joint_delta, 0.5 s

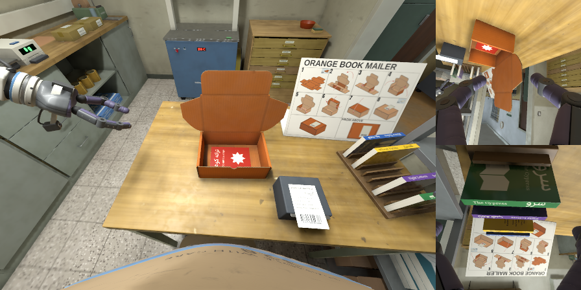R joints 99 129 -79 115 -68 16 -16, 233 -594 1017, 64 8 -76, -13 99 0, 126, tips 0 -93 133, 0 93 134. L joints 119 74 -104 115 -48 31 -1, 400 250 1092, 26 -72 -64, 89 44 -13, 62, tips 0 39 146, 0 -39 147. Torso joints 496. Base. Head 0 52. Camera 94 -1 1359, 62 0 -79, 0 -100 0

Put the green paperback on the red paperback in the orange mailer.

R512506453501528482486500i500500500 L500500500500500500500501t500500500 B500500500
